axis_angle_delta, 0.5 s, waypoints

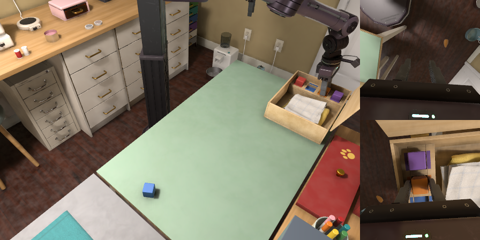R 641 -192 68, 16 -12 -98, -58 -81 0, 41. L 361 281 187, 6 -2 -100, 33 95 0, 41. Base. Camera 112 -1083 759, -7 69 -72, 100 9 -1

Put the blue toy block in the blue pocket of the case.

right position: -0.7 0.0 4.8; rotation: -0.39 -0.11 -0.91 0.1
base: 0.0 0.0 0.0
